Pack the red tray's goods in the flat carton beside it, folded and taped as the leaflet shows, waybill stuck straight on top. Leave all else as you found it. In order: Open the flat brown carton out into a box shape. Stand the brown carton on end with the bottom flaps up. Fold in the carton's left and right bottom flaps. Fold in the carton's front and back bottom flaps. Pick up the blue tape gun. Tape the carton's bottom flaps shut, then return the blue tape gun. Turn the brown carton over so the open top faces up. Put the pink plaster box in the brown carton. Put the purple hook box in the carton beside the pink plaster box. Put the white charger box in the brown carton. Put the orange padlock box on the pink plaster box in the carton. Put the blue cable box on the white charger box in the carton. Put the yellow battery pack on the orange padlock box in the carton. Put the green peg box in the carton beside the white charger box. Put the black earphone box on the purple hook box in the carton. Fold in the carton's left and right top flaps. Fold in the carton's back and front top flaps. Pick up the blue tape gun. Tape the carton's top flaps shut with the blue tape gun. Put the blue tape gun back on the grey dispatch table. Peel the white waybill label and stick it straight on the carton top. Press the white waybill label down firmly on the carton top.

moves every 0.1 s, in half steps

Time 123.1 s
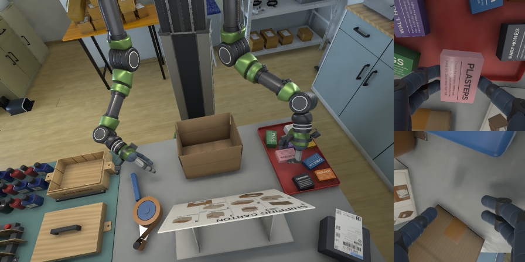C552 R429693351561577481452555569060t500460646i512538647m488538646e411615443 L573683353487599498511499401044t500531645i512469647m488469646e527616439

L424382518500536500500t500488497i500510498m500510498
L414388523502542501500t500489497i500509498m500509498
L405396524501548503500t500490498
L396404525501552503500m500508498
L389412527501554503500
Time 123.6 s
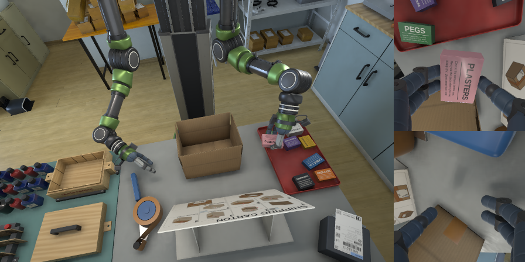C552 R429693351561577481452555569060t500460646i512538647m488538646e411615443 L555661357487599502479500402045t500531645i512469647m488469646e522616446

L382418529501558503500t500489498
L379424530501560503500
L376430529501562503500
L373436530501562503500
L371440531501564503500
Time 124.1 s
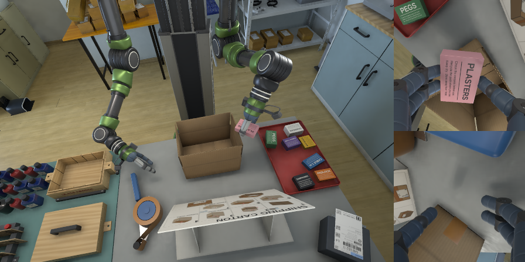C552 R429693351561577481452555569060t500460646i512538647m488538646e411615443 L530646363490599508441500419045t500531645i512469647m488469646e521615452

L368446532499564502500
L366454532499566502500
L364466533501566503500
L362484532501566503500
L364504531501566503500
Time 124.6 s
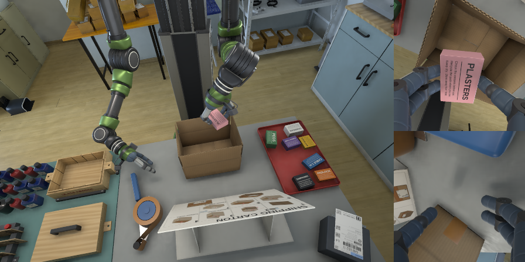C552 R429693351561577481452555569060t500460646i512538647m488538646e411615443 L502639370495599512411501454045t500531645i512469647m488469646e525615452

L376530529501560503500
L392548526501554503500
L416554522501540503500
L442546516501528503500
L467530510
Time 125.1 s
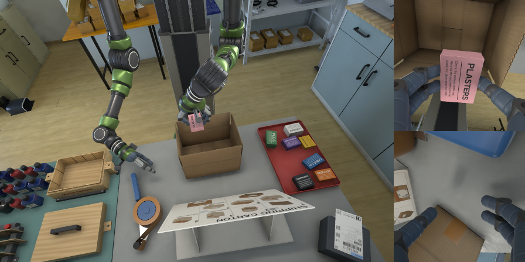C552 R429693351561577481452555569060t500460646i512538647m488538646e411615443 L484647374499599514401501484045t500531645i512469647m488469646e526615449

L486516504499508502500
L495506502
hold
L499500502499500502500
hold
hold
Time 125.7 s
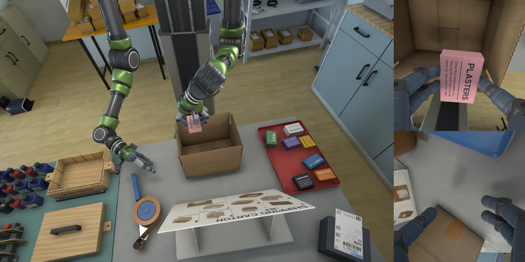C552 R429693351561577481453555569060t500460646i512538647m488538646e411615443 L483649374498599514401500486045t500531645i512469647m488469646e526615449

L501514503
L501532503
L499562502
L499590504
L499612504
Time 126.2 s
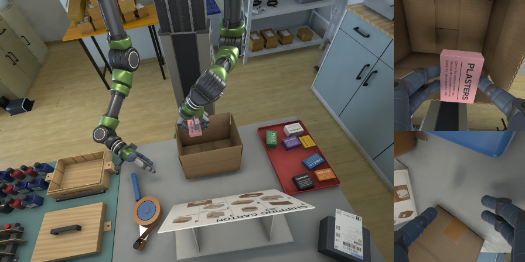C552 R429693351561577481453555569060t500460646i512538647m488538646e411615443 L482657374498599514401500486045t500531645i512469647m488469646e527615450

L499626504
L501630504
L501630504
L501626503
L501618503
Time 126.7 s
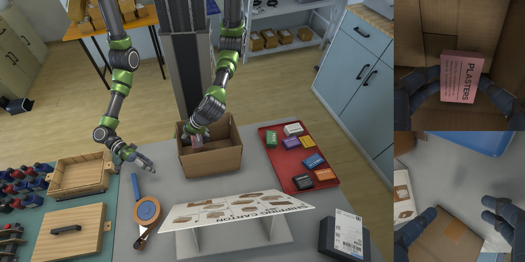C552 R429693351561577481452555569060t500460646i512538647m488538646e411615443 L482684375498599514401500486045t500531645i512469647m488469646e527615450

L501600503
L501580503
L501554503
L501532503t500491498i500507499m500507499
L501516503t500497500i500502500m500502500
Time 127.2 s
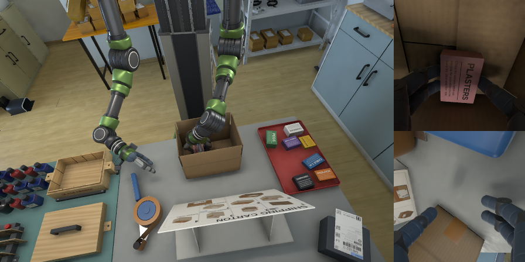C552 R429693351561577481452555569060t500460646i512538647m488538646e411615443 L482700375498599514401500486045t500531645i512469647m488469646e526616447

Lt500501500i500499500m500499500
Lt500502500i500498500m500498500
Lt500503500i500497500m500497500
Lt500504500i500496500m500496500
L499500502t500506500i500495500m500495500
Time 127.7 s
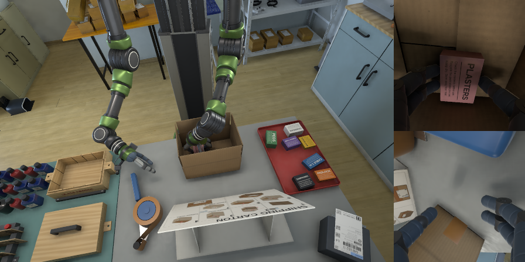C552 R429693351561577481453555569060t500460646i512538647m488538646e411615443 L482701375498599514401500486053t500535645i512465647m488465647e526616447

hold
Lt500503500
hold
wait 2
L502486501
L502470501
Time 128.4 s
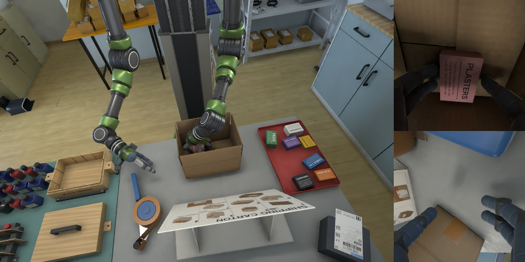C552 R429693351561577481453555569060t500460646i512538647m488538646e411615443 L482700375498599514401500486059t500539645i512462647m488462647e526616447

L502442501
L499416502
L499388502
L499372502
L501362503
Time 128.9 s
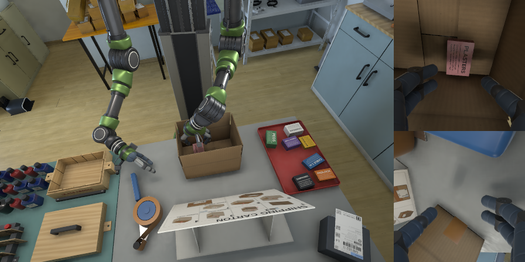C552 R429693351561577481453555569060t500460646i512538647m488538646e411615443 L482680375498599513401500486060t500539645i512462647m488462647e527615451

L501358503
L508360503501498498500
L518368502501494498500i500499500m500499500
L546388503499488496500
L575412503498480495500
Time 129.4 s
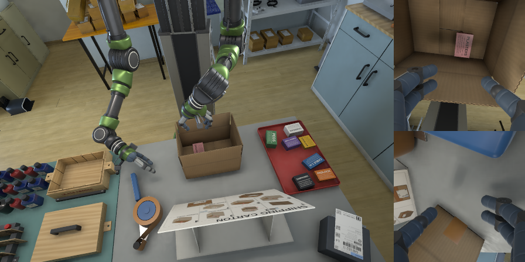C552 R429693351562577481453555569060t500460646i512538647m488538646e411615443 L486653375499599512402501482060t500539645i512462647m488462647e527615452

L604442504496470492500
L625464505496464492500
L638482504495458490500
L645494504496456488500
L647502504494454487500
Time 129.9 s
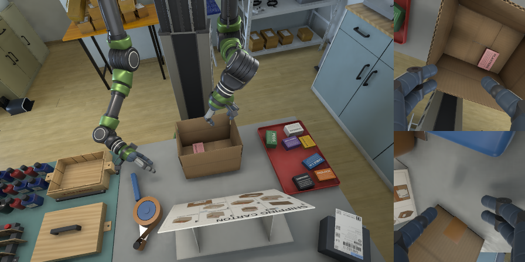C552 R429693351561577481453555569060t500460646i512538647m488538646e411615443 L513647375501600509410505456060t500539645i512462647m488462647e524614460

L647510504494452487500
L645516504492450487500
L644522506493448485500
L644528506493446485500
L642534505493444485500
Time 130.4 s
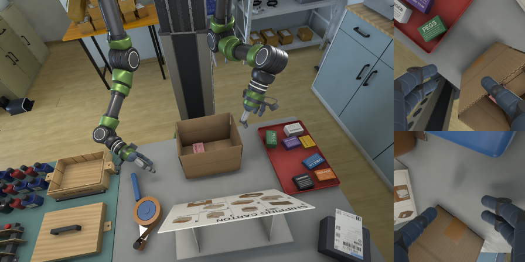C552 R429693351561577481453555569060t500460646i512538647m488538646e411615443 L542651375506600506433508427060t500539645i512462647m488462646e516613462

L640542504491442484500
L638548504491438482500
L636556505489434482500
L630566505489430482500
L620580503490428480500
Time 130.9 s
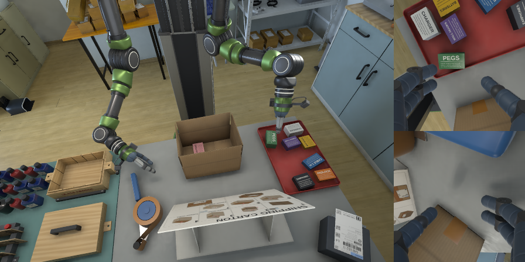C552 R429693351561577481453555569060t500460646i512538647m488538646e411615443 L570662375514599504473508404060t500539645i512462647m488462646e513614457

L609592504488424479500
L588604503488426479500
L569608503489432482500
L544594501491446484500
L525572500494462487500
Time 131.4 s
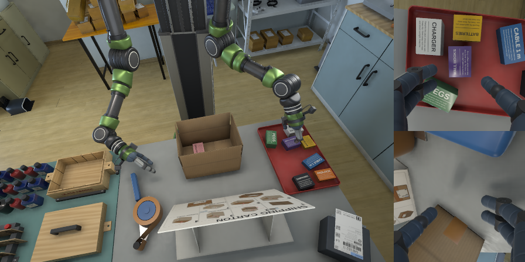C552 R429693351561577481452555569060t500460646i512538647m488538646e411615443 L586682376523597507521502402060t500539645i512462647m488462646e514614455

L513544500494478492500
hold
hold
L499502502
hold
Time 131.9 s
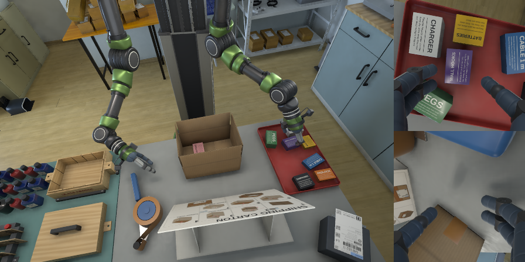C552 R429693351561577481452555569060t500460646i512538647m488538646e411615443 L587686376525597507527500404060t500539645i512462647m488462646e515614454

hold
L499510502
L499520502
L502538501
L502550501
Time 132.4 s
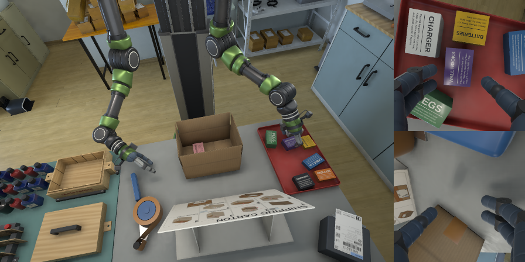C552 R429693351561577481452555569060t500460646i512538647m488538646e411615443 L587690375525597507527500404060t500539645i512462647m488462646e515614454

L502556501
L499554502500498500500
L499542502
L499528502t500496500i500504500m500504500
L499514502t500495500i500505500m500505500
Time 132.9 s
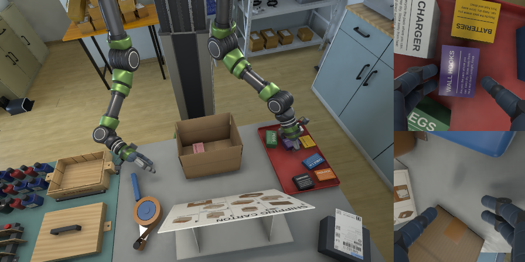C552 R429693351561577481452555569060t500460646i512538647m488538646e411615443 L587699375525597507528500404058t500538645i512463647m488463647e517615451

Li500505500
Lt500495500i500505500m500505500
Lt500495500i500505500m500505500
Li500505500m500505500
Lt500496499i500503499
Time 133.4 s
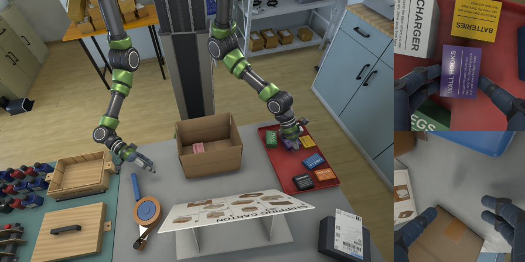C552 R429693351561577481452555569060t500460646i512538647m488538646e411615443 L587700375525597507528500404046t500532645i512469647m488469647e517615451

Lt500488497i500510498m500509498
L499498502t500479494i500516496m500515496
L499488502t500479494i500516496m500516496
L498472499500502500500t500481494i500516496
L493448491500504500500t500484496i500515497m500514497
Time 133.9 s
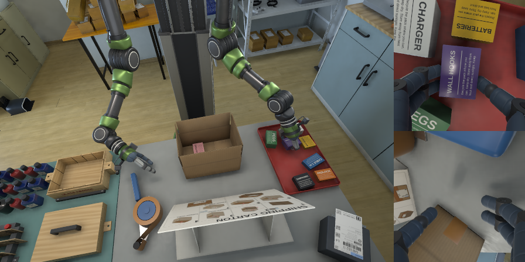C552 R429693351561577481452555569060t500460646i512538647m488538646e411615443 L587697375525597507528500404042t500529645i512470647m488470646e517615452

L483426481500508500500t500486496i500514497m500513497
L469408466500514500500t500487497i500513497m500512497
L454398455500520500500t500488497i500512497m500511498
L441396445500526500500
L429396443500530500500i500511498
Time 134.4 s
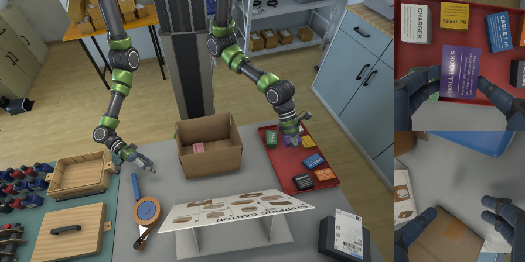C552 R429693351561577481452555569060t500460646i512538647m488538646e411615443 L578678367526596504515500401042t500529645i512470647m488470646e516614455

L420398445500536500500t500489498
L412402448500540500500m500510498
L404408454499544502500
L396414458499548502500i500510498
L390418462499552502500
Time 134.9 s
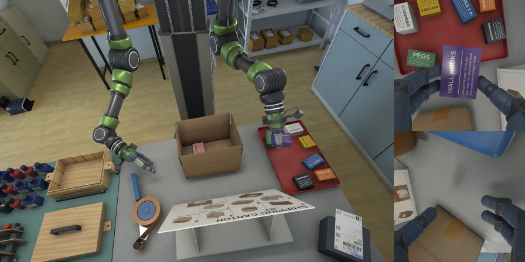C552 R429693351561577481452555569060t500460646i512538647m488538646e411615443 L559659356526596496486500401043t500530645i512470647m488470646e519614457

L385424466499556502500t500489497i500509498m500509498
L381428471499558502500
L378434474501560503500m500508498
L374438478501560503500t500490498
L371442481499562502500
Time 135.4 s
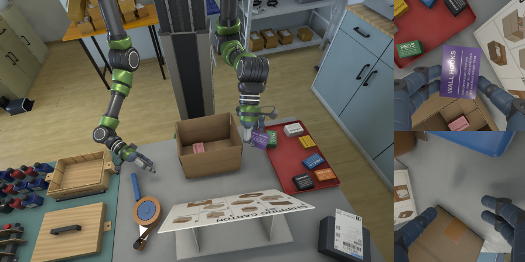C552 R429693351561577481452555569060t500460646i512538647m488538646e411615443 L534645350523596486447501415043t500530645i512470647m488470646e523615456

L367446486499564502500t500489498i500510498m500510498
L366450489499566502500
L366460496501568503500
L365472504501568503500
L368490515501568503500
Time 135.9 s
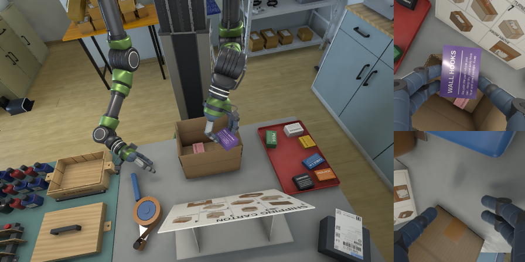C552 R429693351561577481452555569060t500460646i512538647m488538646e411615443 L507637349514596478415501448043t500530645i512470647m488470646e525615450

L373510530499564502500
L387534543499558502500i500509498m500508498
L406550552499550502500
L432552550501538503500
L456544542501526503500
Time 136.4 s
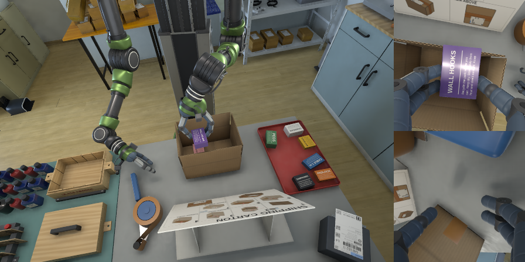C552 R429693351561577481453555569060t500460646i512538647m488538646e411615443 L487644357505597474402501482043t500530645i512470647m488470646e528615452

L476528526
hold
hold
hold
hold
L501514503
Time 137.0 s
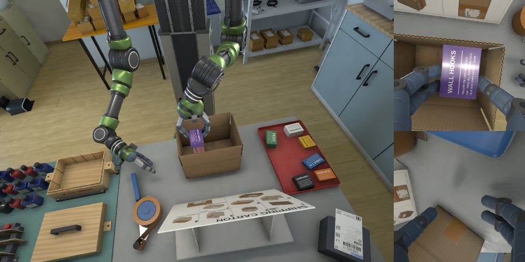C552 R429693351561577481453555569060t500460646i512538647m488538646e411615443 L484647359504597475401500486043t500530645i512470647m488470646e529615454

L501532503
L501564503
L501590503
L501612503
L501624503
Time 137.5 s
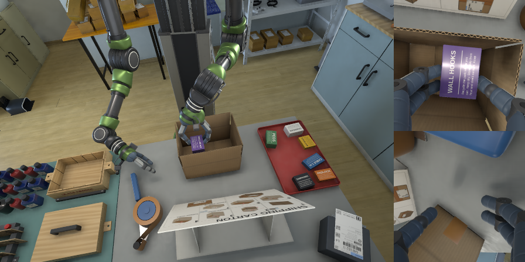C552 R429693351561577481453555569060t500460646i512538647m488538646e411615443 L484660359504597475401500486043t500530645i512470647m488470646e530614456

L501630503
L501630504
L502626505
L503618503
L503600503
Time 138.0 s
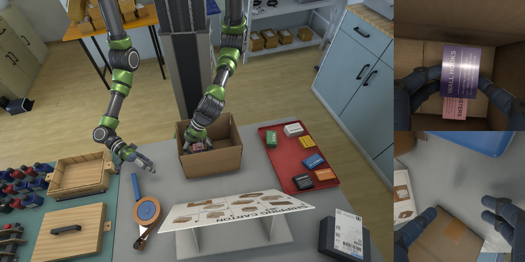C552 R429693351561577481452555569060t500460646i512538647m488538646e411615443 L484687359504597475401500486043t500530645i512470647m488470646e529615455

L501580503
L501554503
L499532502t500492498i500507498m500506499
L501516503t500497500i500502500m500502500
Lt500501500i500499500m500499500
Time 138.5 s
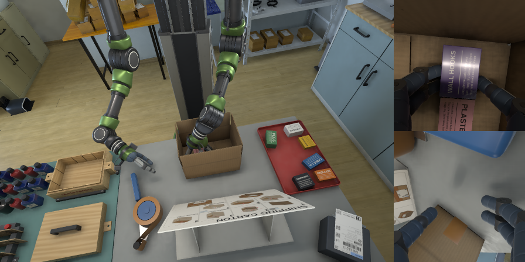C552 R429693351561577481452555569060t500460646i512538647m488538646e411615443 L485699359504597475401500486043t500530645i512470647m488469646e528615452

Lt500502500i500498500m500498500
Lt500503500i500497500m500497500
L499500502t500504500i500496500m500496500
Lt500506500i500495500m500495500
Lm500497500
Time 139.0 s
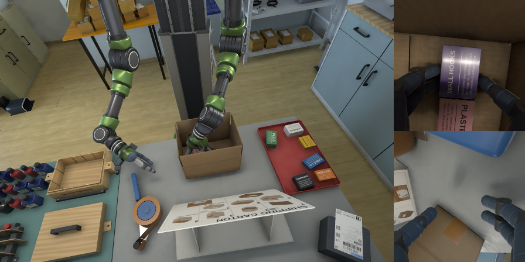C552 R429693351561577481453555569060t500460646i512538647m488538646e411615443 L485699359504597475401500486054t500536645i512465647m488464646e528615452

Lm500498500
hold
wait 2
L501488503
L501472503
L501444503
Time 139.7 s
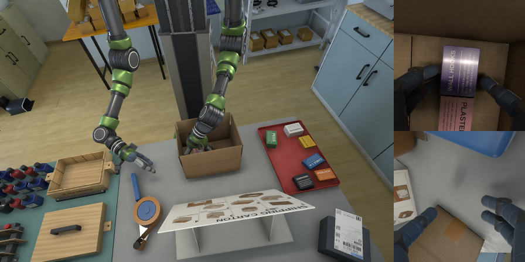C552 R429693351561577481453555569060t500460646i512538647m488538646e411615443 L485697359503597475401500486058t500538645i512463647m488464646e528615453

L500420500
L500394500
L500376500
L501366503
L501362503
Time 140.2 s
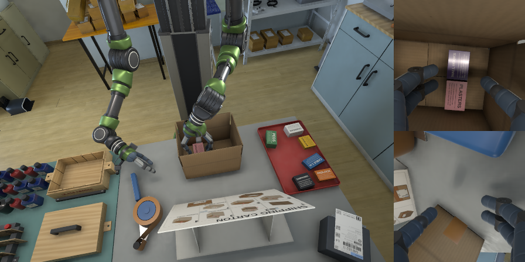C552 R429693351561577481453555569060t500460646i512538647m488538646e411615443 L484674359503597474401500486058t500538645i512463647m488464646e530614457

L504362499500498500500
L510366495500494500500t500503500i500497500m500497500
L527380484502486501500
L550398473504478501500t500502500i500498500
L579426468505466504500
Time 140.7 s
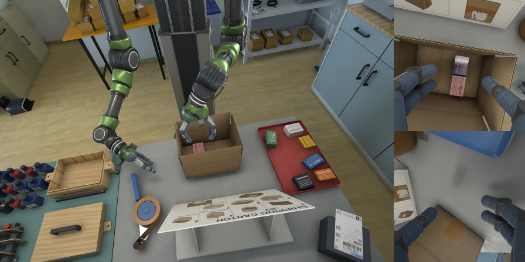C552 R429693351561577481453555569060t500460646i512538647m488538646e411615443 L490649356505597476403499478062t500540645i512461647m488461646e528615455

L604452468504456506500
L623478481506448506500
L633496495506444508500
L636512511506444506500
L637520520504444506500
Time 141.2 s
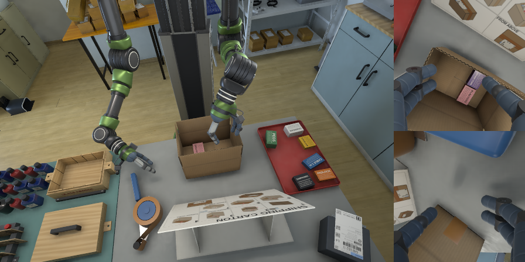C552 R429693351561577481453555569060t500460646i512538647m488538646e411615443 L515646353506598482417495444062t500540645i512461647m488461646e525615456

L636528528504444506500
L634532534504444506500
L632536540506446506500
L630538541506446506500
L631540543504448506500
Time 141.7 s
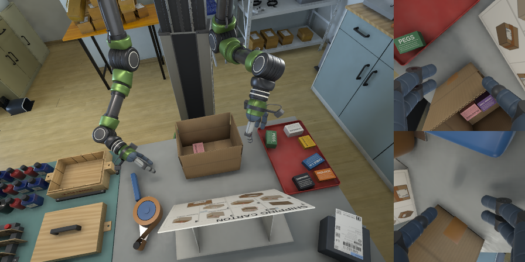C552 R429693351561577481453555569060t500460646i512538647m488538646e411615443 L542652360506599489445494417062t500540645i512461647m488461646e518614460

L628542547505448504500
L627546548505450504500
L626548552507450505500
L623550555506452506500
L619552558504452506500
